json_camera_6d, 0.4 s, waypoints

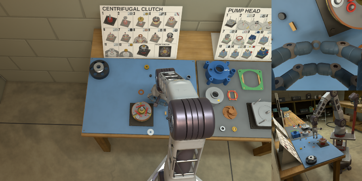R 122 47 1216, 0 40 92, -92 -36 16, 10, tips 18 -13 131, 18 13 130, -18 6 129, -18 -6 129. Base. Camera 1199, 0 -40 -92
{"arm": {"position": [0.122, 0.047, 1.216], "rotation": [-0.393, 0.842, -0.369, -0.920, -0.358, 0.162], "gripper": 0.010, "thumb": [0.018, -0.013, 0.131], "index": [0.018, 0.013, 0.130], "middle": [-0.018, 0.006, 0.129], "ring": [-0.018, -0.006, 0.129]}, "base": [0.000, 0.000, 0.000]}

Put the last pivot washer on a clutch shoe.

{"arm": {"position": [0.043, 0.041, 1.196], "rotation": [0.056, 0.914, -0.402, -0.998, 0.052, -0.020], "gripper": 0.000, "thumb": [0.018, -0.007, 0.127], "index": [0.018, 0.002, 0.125], "middle": [-0.018, -0.003, 0.125], "ring": [-0.018, 0.002, 0.125]}, "base": [0.000, 0.000, 0.000]}
